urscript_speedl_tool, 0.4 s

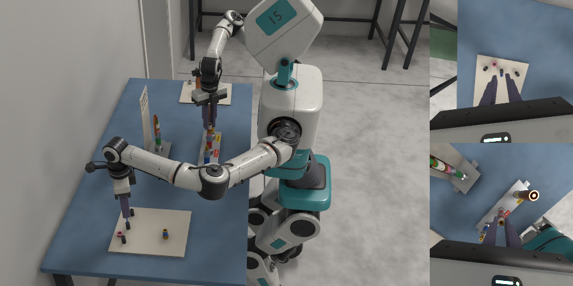R -11 1010 1390, 0 100 0, 87 0 50, 20. L -281 1070 989, 0 100 0, -24 0 97, 24. Base. Camera 2008, 1 62 78, 100 -1 0

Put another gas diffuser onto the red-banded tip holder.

speedl(in_tool([0.000, 0.000, 0.024, 0.00, 0.00, 0.00]), a=5) # right
rq_move(190) # right
speedl(in_tool([0.000, 0.000, 0.000, 0.00, 0.00, 0.00]), a=5) # left
rq_move(207) # left
set_base([0.000, 0.000, 0.000])
